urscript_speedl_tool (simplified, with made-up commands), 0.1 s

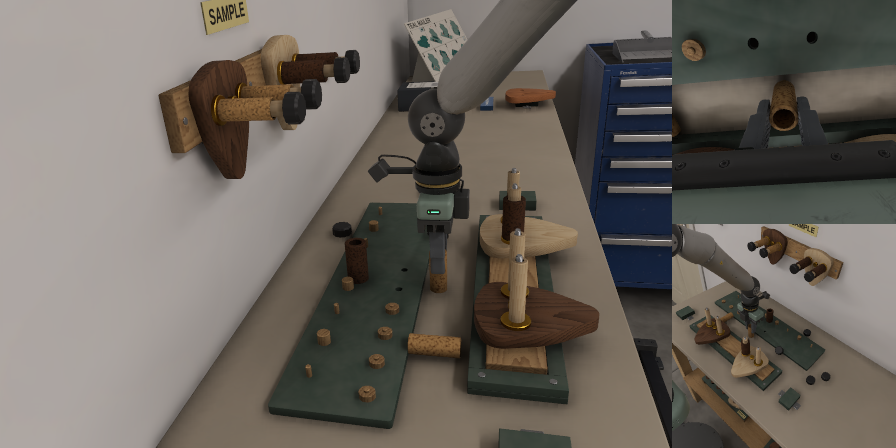R 120 429 761, 0 100 0, 26 -1 97, 26. Base. Camera 482, -4 42 91, 100 9 0

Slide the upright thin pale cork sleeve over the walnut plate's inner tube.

speedl(in_tool([-0.006, -0.003, -0.040, 0.00, 0.00, 0.00]), a=5)
rq_move(208)
set_base([0.000, 0.000, 0.00])
